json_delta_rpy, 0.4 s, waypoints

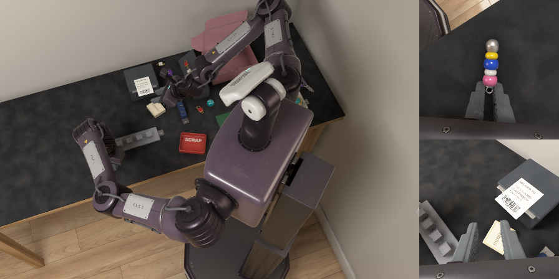R 516 -197 138, 69 14 -71, 21 -98 0, 30. L 540 86 13, -2 6 -100, 97 25 0, 11. Base. Camera -70 465 1521, 21 -39 -90, -87 -50 2

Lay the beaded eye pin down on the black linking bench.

{"right": {"position": {"x": 0.0, "y": -0.1, "z": 0.0}}, "left": {"position": {"x": 0.1, "y": 0.1, "z": -0.3}, "rotation": {"roll": -0.2, "pitch": 0.0, "yaw": 0.1}, "grip": 0.27}, "base": {"forward": 0.1, "left": 0.0, "turn_left": 0.0}}
